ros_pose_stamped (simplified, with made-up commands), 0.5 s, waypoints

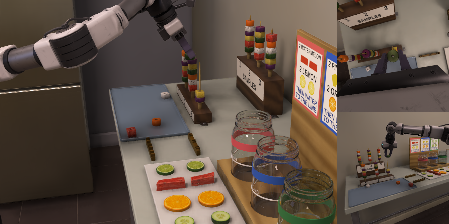R 817 193 223, 49 11 -86, 22 -97 1, 31. Base. Camera 839 -1265 643, -6 92 -39, 100 5 -4
pose: {position: {x: 0.8175, y: 0.1926, z: 0.2229}, orientation: {x: -0.959, y: -0.109, z: -0.261, w: 0.027}}
gripper: {position: 0.0308}
base: {forward: 0.0000, left: 0.0000, turn_left: 0.000}

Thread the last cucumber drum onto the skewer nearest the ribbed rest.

pose: {position: {x: 0.8465, y: 0.1992, z: 0.2119}, orientation: {x: -0.959, y: -0.109, z: -0.260, w: 0.026}}
gripper: {position: 0.0263}
base: {forward: -0.0002, left: 0.0000, turn_left: 0.000}
